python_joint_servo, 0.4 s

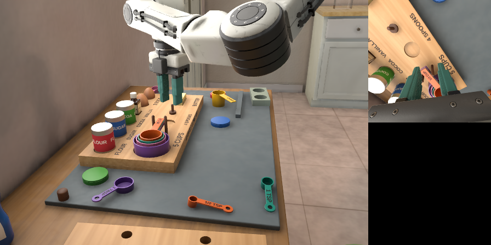R joints -64 60 93 110 -60 -97 -109, 715 18 137, 0 0 -100, -90 43 0, 34. Torso joints 527. Base. Camera 502 810 436, 20 -89 -41, -98 -20 -4
arm.servo_j([-1.120, 1.042, 1.628, 1.913, -1.053, -1.695, -1.907])
arm.gripper.move(0.034)
torso.move(0.527)
base.move(0.000, 0.000, 0.000)

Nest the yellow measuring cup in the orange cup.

arm.servo_j([-1.059, 1.067, 1.683, 1.976, -1.065, -1.672, -1.728])
